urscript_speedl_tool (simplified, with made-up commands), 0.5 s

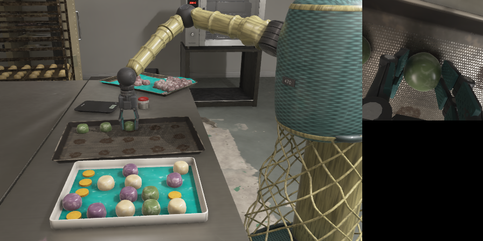R -241 584 1431, 0 100 0, 100 0 8, 53. Base. Camera 614, 0 37 93, 100 -1 0

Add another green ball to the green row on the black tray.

speedl(in_tool([-0.001, 0.000, 0.002, 0.00, 0.00, 0.00]), a=5)
rq_move(143)
set_base([0.000, 0.000, 0.000])
